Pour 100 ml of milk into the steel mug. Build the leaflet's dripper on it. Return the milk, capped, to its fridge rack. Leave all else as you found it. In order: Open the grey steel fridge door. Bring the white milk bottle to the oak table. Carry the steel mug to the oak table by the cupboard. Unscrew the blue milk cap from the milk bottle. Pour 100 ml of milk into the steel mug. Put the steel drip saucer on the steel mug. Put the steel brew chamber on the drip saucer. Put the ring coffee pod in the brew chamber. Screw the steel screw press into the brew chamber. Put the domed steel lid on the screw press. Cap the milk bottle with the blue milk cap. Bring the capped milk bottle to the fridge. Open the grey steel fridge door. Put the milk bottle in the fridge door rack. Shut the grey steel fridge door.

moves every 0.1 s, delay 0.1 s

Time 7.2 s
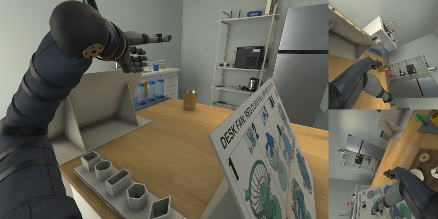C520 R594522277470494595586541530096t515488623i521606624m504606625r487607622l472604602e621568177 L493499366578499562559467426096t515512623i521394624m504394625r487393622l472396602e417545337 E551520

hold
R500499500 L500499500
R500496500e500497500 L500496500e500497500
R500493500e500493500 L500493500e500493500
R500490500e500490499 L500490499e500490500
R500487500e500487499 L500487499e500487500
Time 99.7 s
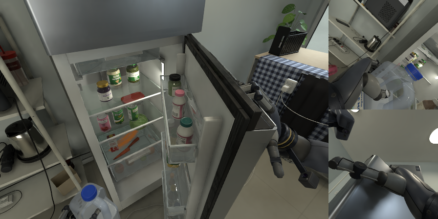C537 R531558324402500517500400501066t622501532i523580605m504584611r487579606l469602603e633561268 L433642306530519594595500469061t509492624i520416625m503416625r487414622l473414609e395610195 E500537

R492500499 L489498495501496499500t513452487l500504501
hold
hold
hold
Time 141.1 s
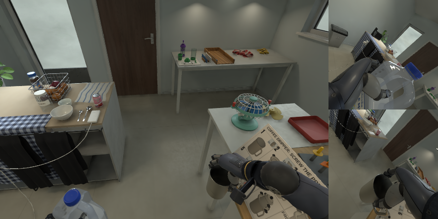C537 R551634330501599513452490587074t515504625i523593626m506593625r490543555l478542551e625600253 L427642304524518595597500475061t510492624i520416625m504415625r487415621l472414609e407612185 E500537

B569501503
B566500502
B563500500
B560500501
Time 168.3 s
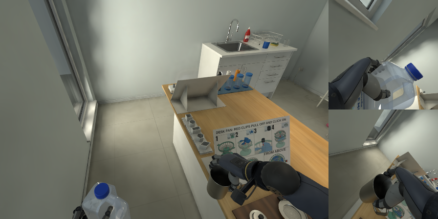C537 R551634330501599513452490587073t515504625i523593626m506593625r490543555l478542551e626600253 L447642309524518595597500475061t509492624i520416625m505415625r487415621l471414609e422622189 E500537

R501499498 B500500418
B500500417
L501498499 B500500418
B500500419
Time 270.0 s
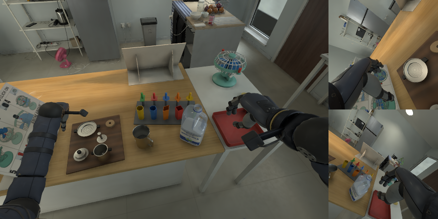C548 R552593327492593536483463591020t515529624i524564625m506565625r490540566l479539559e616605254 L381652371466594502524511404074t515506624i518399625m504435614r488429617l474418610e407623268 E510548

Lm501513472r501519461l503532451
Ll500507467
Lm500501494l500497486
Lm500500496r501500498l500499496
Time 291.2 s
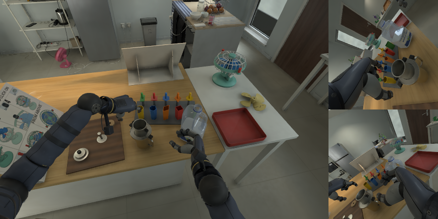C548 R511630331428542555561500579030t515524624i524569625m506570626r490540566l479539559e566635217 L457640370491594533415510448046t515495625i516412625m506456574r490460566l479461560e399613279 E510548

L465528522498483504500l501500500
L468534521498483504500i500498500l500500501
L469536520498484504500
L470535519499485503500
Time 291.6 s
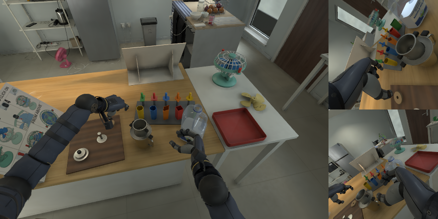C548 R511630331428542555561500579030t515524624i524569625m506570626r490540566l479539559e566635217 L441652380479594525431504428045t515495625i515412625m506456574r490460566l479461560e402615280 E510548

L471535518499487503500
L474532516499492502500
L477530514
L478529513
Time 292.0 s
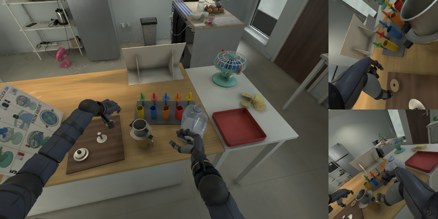C548 R511630331428542555561500579030t515524624i524569625m506570626r490540566l479539559e566635217 L429666387472594519442500418045t515495625i515412625m506456574r490460566l479461560e406616283 E510548

L480526512
L488516507
L496505502
hold
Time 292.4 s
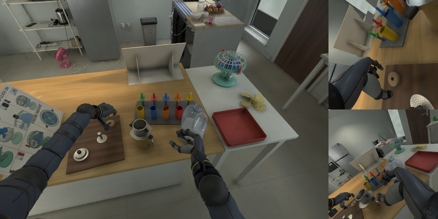C548 R511630331428542555561500579030t515524624i524569625m506570626r490540566l479539559e566635217 L422675391472594520442500418045t515495625i515412625m506456574r490460566l479461560e408615286 E510548

hold
hold
L500509500
L500518500500501500500
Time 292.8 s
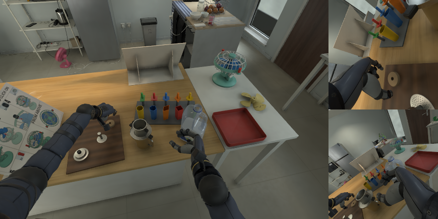C548 R511630331428542555561500579030t515524624i524569625m506570626r490540566l479539559e566635217 L422675391472594520442500418045t515495625i515412625m506456574r490460566l479461560e408616286 E510548

L500520500
L500516501
L501513500
L500509500
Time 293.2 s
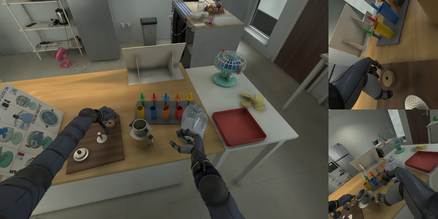C548 R511630331428542555561500579030t515524624i524569625m506570626r490540566l479539559e566635217 L422683391472594520442500419045t515495625i515412625m506456574r490460566l479461560e411616287 E510548

L500505500
hold
hold
hold
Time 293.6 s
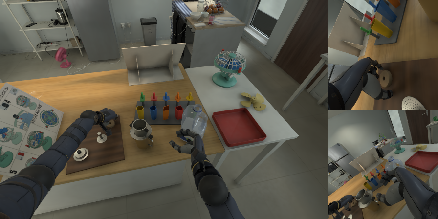C548 R511630331428542555561500579030t515524624i524569625m506570626r490540566l479539559e566635217 L422685391472594520442500419045t515495625i515412625m506456574r490460566l479461560e411616288 E510548

Lt500493500i500508500
Lt500489500i500512500
Lt500490500i500512500
Lt500491500i500505500
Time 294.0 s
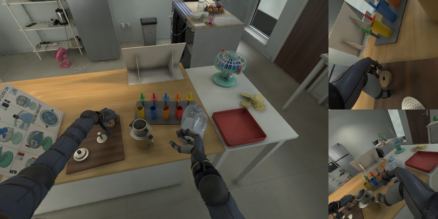C548 R511630331428542555561500579030t515524624i524569625m506570626r490540566l479539559e566635217 L422685391472594520442500419033t515487625i515421625m506456574r490460566l479461560e411616287 E510548

Lt500502500i500501500l500500499
Lt500498499i500505499m500500499r500500499
Lt501493499i501510499m500500497r500500497l501500497
Lt501490499i501511499
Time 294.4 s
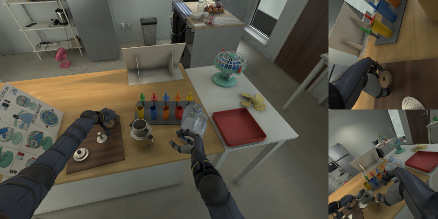C548 R511630331428542555561500579030t515524624i524569625m506570626r490540566l479539559e566635217 L422685391472594520442500419031t515487624i515424625m506456573r490460565l478461559e411616287 E510548

Lm500500497r500500497l501499497
Lt501487498i501512498m500500497r500500497l501500497
Lm500500497l500500498
Lm500500497r500500497l500500498
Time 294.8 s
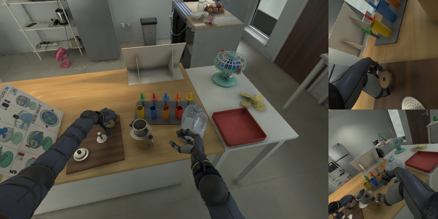C548 R511630331428542555561500579030t515524624i524569625m506570626r490540566l479539559e566635217 L422685391472594520442500419030t515485624i515425625m506456569r490460561l479461555e411616287 E510548

hold
L500490500i501513498m500500497r500499497l500499498
L500472500
L500458500m500500497r500499498l500499498
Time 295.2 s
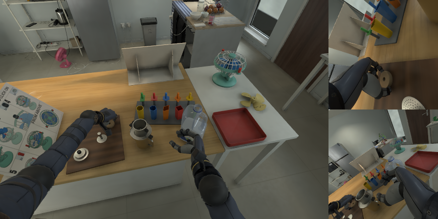C548 R511630331428542555561500579030t515524624i524569625m506570626r490540566l479539559e566635217 L422682391472594520442500419030t515485624i515425625m506456566r490459558l479460553e409616286 E510548

L500453499
L499453499
L500454500m500499499r499499499l500499499
L500455501
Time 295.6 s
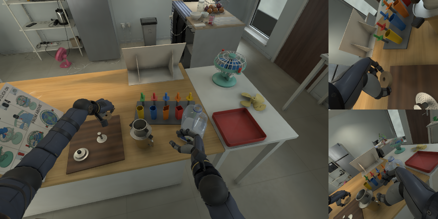C548 R511630331428542555561500579030t515524624i524569625m506570626r490540566l479539559e566635217 L422662391472594520442500419030t515485624i515425625m506456563r490459557l478459552e402612285 E510548

L500455501
L504455498500501500500
L512457493500502500500
L524468485500506500500
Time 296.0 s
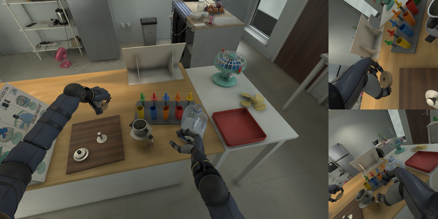C548 R511630331428542555561500579030t515524624i524569625m506570626r490540566l479539559e566635217 L424643390472594521441500419030t515485624i515425625m506455563r490458556l478458551e398608287 E510548

L537483478499510500500e501504495
L545494473499513500500
L548499471500514500500
L549500471500513500500
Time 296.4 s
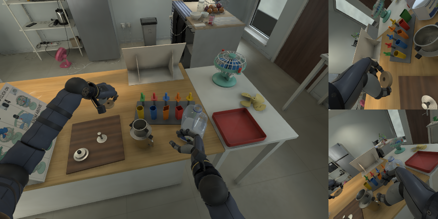C548 R511630331428542555561500579030t515524624i524569625m506570626r490540566l479539559e566635217 L440636381476594525429500429030t515485624i515425625m506455563r490458556l478458551e399610284 E510548

L548500471499513500500
L548500472499513500500t500488499r500499500
L548501472500513499500
L541506475500511499500
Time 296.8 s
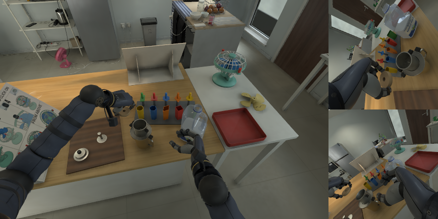C548 R511630331428542555561500579030t515524624i524569625m506570626r490540566l479539559e566635217 L461636368480594529417500444030t515486624i515425625m506455563r490458556l478458551e403613284 E510548

L529514482499508500500
L516516490499505500500
L507509496
hold
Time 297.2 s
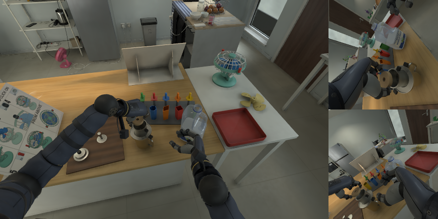C548 R511630331428542555561500579030t515524624i524569625m506570626r490540566l479539559e566635217 L472641362484594530411500453030t515486624i515425625m506455563r490457556l478458551e405616282 E510548

hold
hold
L500506501
L501512502500500499500
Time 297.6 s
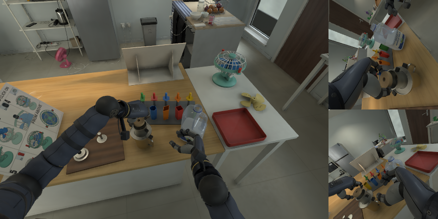C548 R511630331428542555561500579030t515524624i524569625m506570626r490540566l479539559e566635217 L472642362484594530411500453030t515486624i515425625m506455563r490457556l478458551e405616282 E510548

L501513501
L501509500
L500505500
hold
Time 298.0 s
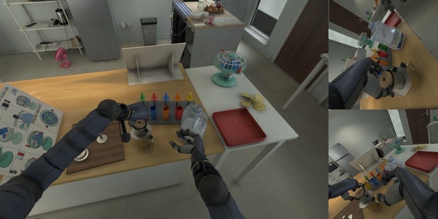C548 R511630331428542555561500579030t515524624i524569625m506570626r490540566l479539559e566635217 L472646362485594530411501454030t515486624i515425625m506455563r490457556l478458551e406617281 E510548

hold
L500501500
hold
hold
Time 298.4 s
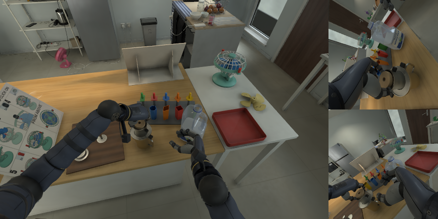C548 R511630331428542555561500579030t515524624i524569625m506570626r490540566l479539559e566635217 L472646362485594530411501454030t514486624i514425625m506455563r490457556l478458551e406617281 E510548

Lt500494499i501506499
Lt501500500i500501500
Lt500502500i500498500
Lt500502500i500497500
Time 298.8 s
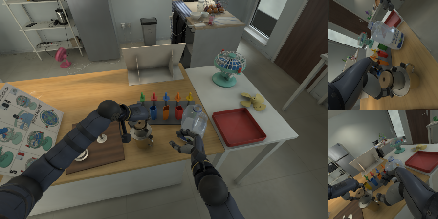C548 R511630331428542555561500579030t515524624i524569625m506570626r490540566l479539559e566635217 L472646362485594530411501454032t514487624i514424625m506455563r490457556l478458551e406617281 E510548

Lt500503500i500496500
Lt500507500i500490500m500501503r500501502l500501501
Lt501505500i501490500m500501506r500501504l500500503
Lt501501500m500500506l500501503
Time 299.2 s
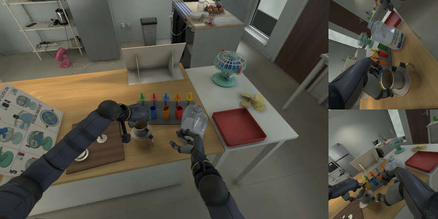C548 R511630331428542555561500579030t515524624i524569625m506570626r490540566l479539559e566635217 L472647362485594530411501453041t514493624i514417625m506456565r490458557l478459552e406617281 E510548

Li500499500m500500506r500501506l501502506
Li500501500m500500505r500501505
Li500502500m500500504r500501504l500500503
Lr500500502l500500502
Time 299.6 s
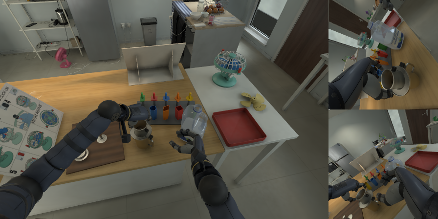C548 R511630331428542555561500579030t515524624i524569625m506570626r490540566l479539559e566635217 L472647362485594530411501454042t515492624i515414625m506456572r490459564l478461558e406617281 E510548

L501496500r500500502
L500491500m500500501
L500481500l501500501
L500471500
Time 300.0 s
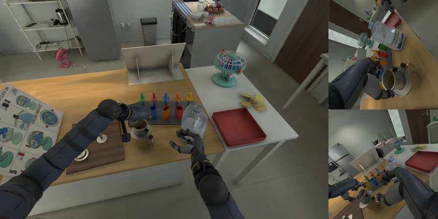C548 R511630331428542555561500579030t515524624i524569625m506570626r490540566l479539559e566635217 L472644362485594530411501454041t515492624i515415625m506456574r490459566l478461559e406616282 E510548

L500472500
L500486500
hold
L500500500
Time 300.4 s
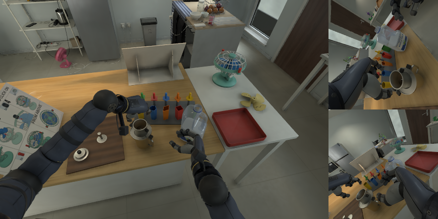C548 R511630331428542555561500579030t515524624i524569625m506570626r490540566l479539559e566635217 L472635362485594530411501454041t515492624i515415625m506456574r490459566l479461560e405614285 E510548

hold
Rt500499500i500502501m500499499
Rt500491501i499511502m499491494
Rt500478502i496523502m499478478
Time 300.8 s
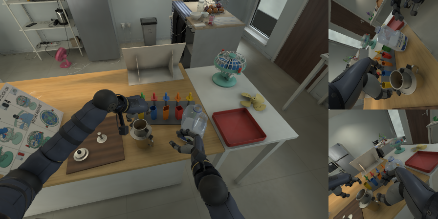C548 R511630331428542555561500579031t515524624i524571626m506568625r490540566l479539559e566635217 L472635362485594530411501454041t515492624i515415625m506456574r490459566l479461560e405614285 E510548

Rt500470500i496530499m499478464
Rt501473497i493524496m499486460
hold
Rt500493498
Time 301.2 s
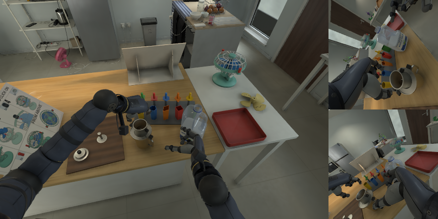C548 R511630331428542555561500579067t515492624i518604625m505544582r490540566l479539559e566635217 L472635362485594530411501454041t515492624i515415625m506456574r490459566l479461560e405614285 E510548

Rm501500496
hold
Li500499500
Lt500505501i502494501m499499512
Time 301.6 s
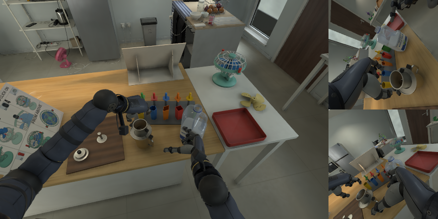C548 R511630331428542555561500579072t515488623i516606624m506544575r490540566l479539559e566635217 L472635362485594530411501454041t515492624i515415625m506456574r490459566l479461560e405614285 E510548

Lt500512501i505489501m498489533
Lt500517499i506483499m499459546
Lt500514498i506488499m501445535
Li504492498m502453515
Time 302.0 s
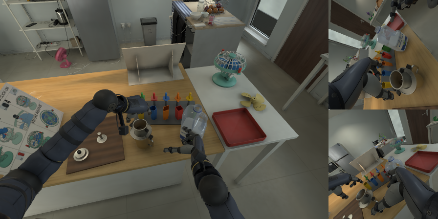C548 R511630331428542555561500579072t515488623i516606624m506544575r490540566l479539559e566635217 L472635362485594530411501454077t515507625i521399625m504431619r490459566l479461560e405614285 E510548

Lm502474502
hold
hold
R496503503t500508502i499492502 L487498502498493499500t500492501i500511501m500510500e498502496
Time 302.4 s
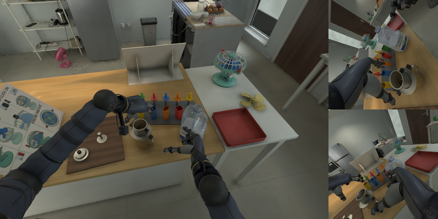C548 R511630331428542555561500579072t515488623i516606624m506544575r490540566l479539559e566635217 L472635362485594530411501454096t515512623i523394624m507394625r490459566l479461560e405614285 E510548

R493506506t500512502i499488502e499501508 L474496503496486497500t500484501i500515501m500512500
R490508507t500512501i500488501e501501510 L468496504495483497500t500485501i500513500m500512500
R490508507t500511500i500489500e500500510 L469498504495483497500t500488500i500512500m500512500
R491507507t500509499i500490499e498501509 L470501504496483497500t500488500i500513500m500512500
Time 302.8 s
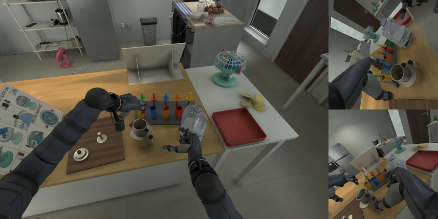C548 R508632334428542555561500579052t515500625i515592626m506544575r490540566l479539559e565636221 L462634363483596522422501437073t515496625i523410625m507407625r490459566l479461560e402614282 E510548

R491507507t500510500i500489500e499501509 L472504503496483497500t500487500i500513500m500512500
R491508507t500511500i500488500e499501510 L474509502497483496500t500489500i500512500m500512500
R492508507t500511500i500488500e498501509 L475514503498483496500t500490500i500505500m500512500
R491508507t500510500i500490500e495501507 L477519503498483496500t500498500i500505500m500505500
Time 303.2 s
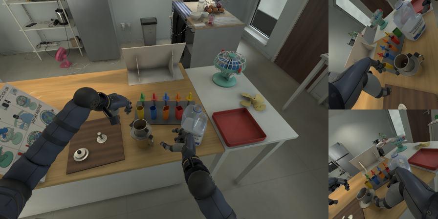C548 R504636337428542555561500579032t515513625i515578625m506544575r490540566l479539559e564636225 L450637364485598513441501420042t515482625i523426625m507424625r490459566l479461560e400615277 E510548

R491507507t500509500i500495500 L479521503498483495500t500498500m500504500
R491507507t500501499i500496499 L479523502498483495500i500501500m500501500
R491508507t501516496i502481495m500500497r500501498l500500498 L479524502498483495500t500494499i500502500m500504499r500500498l500500498
R491508507t500503499i500496499m500500499r500501500l501500500 L478524502498483495500t500498500i500501500m500501500r500501500l500501500
